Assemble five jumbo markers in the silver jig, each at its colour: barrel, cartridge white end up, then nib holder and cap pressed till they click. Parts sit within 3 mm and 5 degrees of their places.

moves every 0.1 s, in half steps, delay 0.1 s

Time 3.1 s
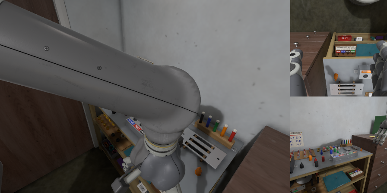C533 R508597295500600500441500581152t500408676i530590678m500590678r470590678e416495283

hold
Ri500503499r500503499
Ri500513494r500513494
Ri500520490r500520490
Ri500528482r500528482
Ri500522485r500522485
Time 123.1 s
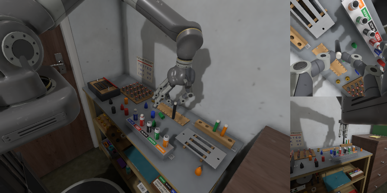C533 R534593384497600500400497500008t500483675i530596676m500514677r470598675e457477410

R404488475e431468502
R412490479e436470498
R427496483e449478496
R448500487e465486496
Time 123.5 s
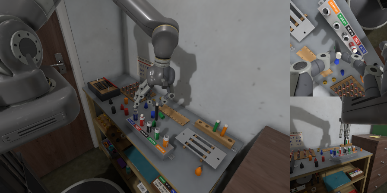C533 R512591379496600500400496500008t500483675i530595676m500514677r470598675e438468410

R471500492e482494499
R490500497
hold
hold
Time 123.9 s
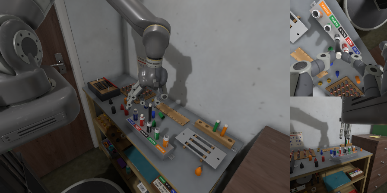C533 R508591378496600500400496500008t500483675i530595676m500514677r470598675e435467410

hold
R500504500t500523489i500501499m500467482
R498508501t500530484m500457473
R498512501m500456472
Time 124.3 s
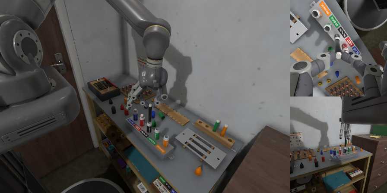C533 R508592378496600500400496500008t500484675i530596676m500514677r470598675e435468410

R498512501t500530484i500499500r500499500
R500512500m500455471
R500510500r500499500
Rr500498501
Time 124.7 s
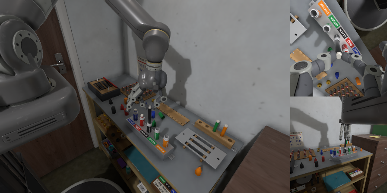C533 R508594378496600500400496500007t500484674i530594676m500514677r470597675e436469411

hold
hold
R500506500
R500514500
R500530500
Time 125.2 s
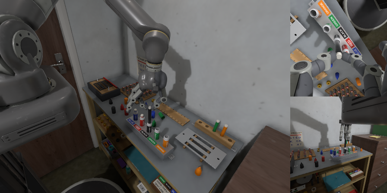C533 R508595378496600500400496500007t500484674i530594676m500515677r470595676e437469411

R500546500
R500556500
R500560500e525542516
R499562498e525544516
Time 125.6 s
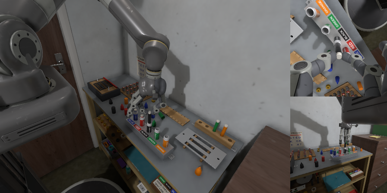C533 R508605378496600500400496500007t500484674i530594676m500515677r470595676e441476414

R499560498e525540514
R499552498e521536512
R499542498e516530508
R498532501e512522506
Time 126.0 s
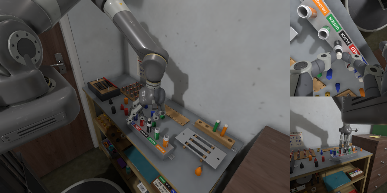C533 R508615378496600500400496500007t500484674i530594676m500515677r470595676e445482416

R498524501e508516504
R499518498e507512502
R497518500e505514504
R497520500
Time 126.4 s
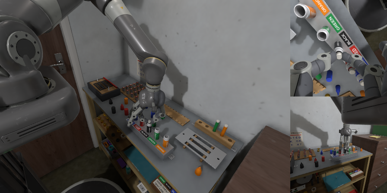C533 R508616378496600500400496500007t500485674i530594676m500515676r470595676e446483416

R497522500
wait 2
R497512500t500515494m500475489
R497504500t500499500m500499500
R497504500t500499500m500501500
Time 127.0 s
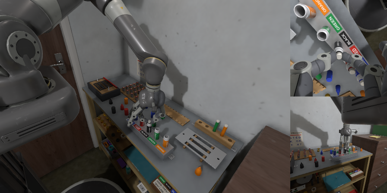C533 R508616378496600500400496500007t500484674i530594676m500515677r470595676e446483416

R497504500t500498500m500502500
Rt500497500m500503500
hold
Rt500497500
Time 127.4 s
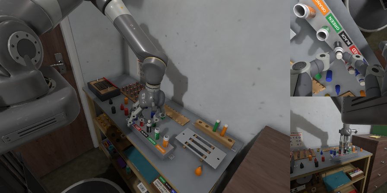C533 R508616378496600500400496500013t500481674i530594676m500518677r470595676e446483416

hold
hold
R500498500
R500482500t500501500
R507464500t500499500i500509496m500501500r500508496
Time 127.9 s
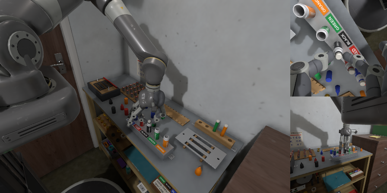C533 R508615378496600500400496500017t500479675i530594676m500519677r470595676e445482416

R532454499500498500500t500498501i500516491m500502501r500517491
R558454501500496500500t500497501i500517491m500503501r500517490
R581468501500496500500i500516490r500516490e543504490
R592482503501494502500i500513491r500511492e558520491
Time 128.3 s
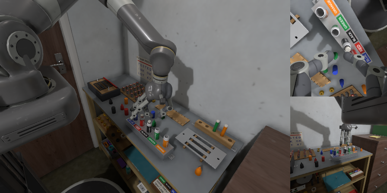C533 R517606378496600500400496498021t500477675i530610668m500521678r470611668e447478414

R597490502500494500500i500512491r500511491
R597494502500494500500r500508493
R596500501500494500500t500499500i500505496
R597502502502494499500r500505496
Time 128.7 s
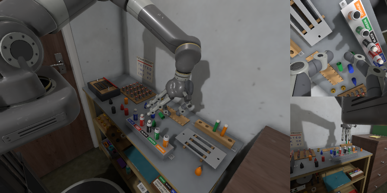C533 R538604379495600499400495493022t500476675i530624658m500522678r470620661e461483411

R597504502500494497500
R596506501500494497500
R595508503502494499500
R597510502502494499500
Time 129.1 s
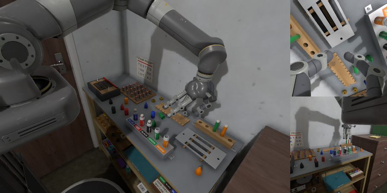C533 R563605379495600499401495488023t500476675i530625657m500522678r470625657e481492403

R597512502
R592512503500496497500
R587512502500494497500
R577514502
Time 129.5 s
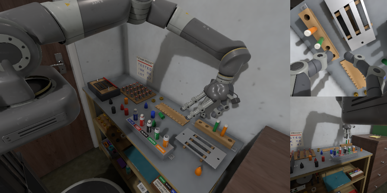C533 R583608380495600498401495484023t500476675i530625657m500522678r470625657e496503392

R558514501502498499500
R537510502
R517504502
hold
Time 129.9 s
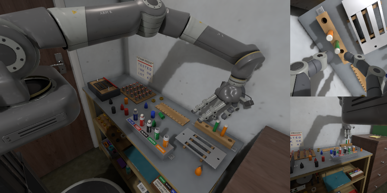C533 R592610380495600499402494483023t500476675i530625657m500522678r470625657e502509386

R500500500
hold
R500502500
R500510500
R498520501
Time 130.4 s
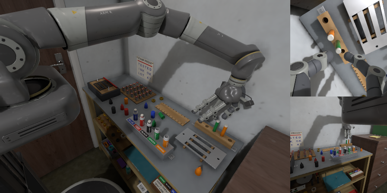C533 R593610380495600499402495483023t500476675i530625657m500522678r470625657e503509385

R500524500
R500522500
R500516500
R500512500
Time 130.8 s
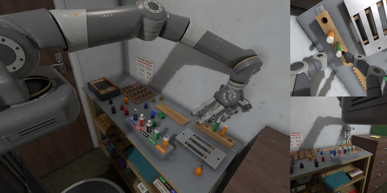C533 R593615380495600499402495483023t500476675i530625657m500522678r470625657e503512385

hold
hold
hold
R498500501
hold
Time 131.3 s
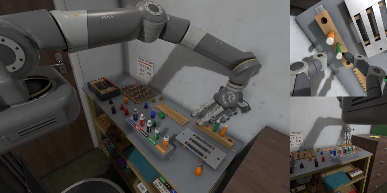C533 R593617380495600499401495483023t500476675i530625657m500522678r470625657e503513385

R498500501
hold
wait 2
Rt500504500m500495500
hold
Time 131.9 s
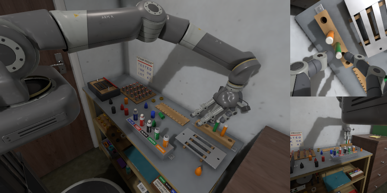C533 R592617380495600499402495483023t500476675i530625657m500522678r470625657e503513385

Rm500495500
Rt500504500m500495500
Rt500504500m500495500
Rm500495500
